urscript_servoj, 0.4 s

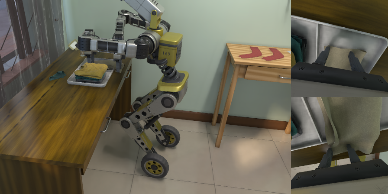R joints 100 3 -102 116 94 -74 99, 258 56 764, -1 2 -100, 21 -98 -3, 44. L joints 95 23 -100 91 95 -84 79, 459 74 769, -1 3 -100, 21 -98 -3, 58. Torso joints 241. Base. Camera -402 1469 1484, 27 -82 -51, -94 -34 5
servoj([1.7473, 0.0463, -1.7756, 2.0189, 1.6492, -1.2924, 1.7325]) # right
rq_move(154) # right
servoj([1.6577, 0.4056, -1.7446, 1.5795, 1.6514, -1.4669, 1.3722]) # left
rq_move(122) # left
set_torso([0.241])
set_base([0.000, 0.000, 0.0000])

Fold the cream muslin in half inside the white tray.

servoj([1.7498, 0.0482, -1.7732, 2.0204, 1.6533, -1.2961, 1.7337]) # right
rq_move(153) # right
servoj([1.6617, 0.4052, -1.7438, 1.5841, 1.6515, -1.4707, 1.3768]) # left
rq_move(120) # left
